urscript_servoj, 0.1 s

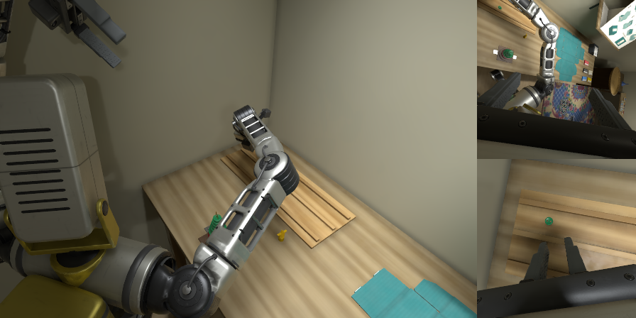R joints 111 22 -118 62 -84 67 53, 654 -196 81, 42 -11 -90, -25 -97 0, 27. L joints 157 7 -77 39 -25 103 -134, 226 -43 581, 1 -71 -70, -54 -60 59, 110. Torso joints 229. Base. Camera -180 -378 754, 73 22 -64, 29 -96 0
servoj([1.9368, 0.3862, -2.0512, 1.0841, -1.4746, 1.1615, 0.9314]) # right
rq_move(193) # right
servoj([2.7457, 0.1137, -1.3402, 0.6771, -0.4444, 1.7902, -2.3412]) # left
rq_move(0) # left
set_torso([0.229])
set_base([0.000, 0.000, 0.0000])

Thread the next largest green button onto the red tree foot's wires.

servoj([1.8467, 0.2790, -2.0442, 0.8508, -1.4834, 1.1275, 0.8782]) # right
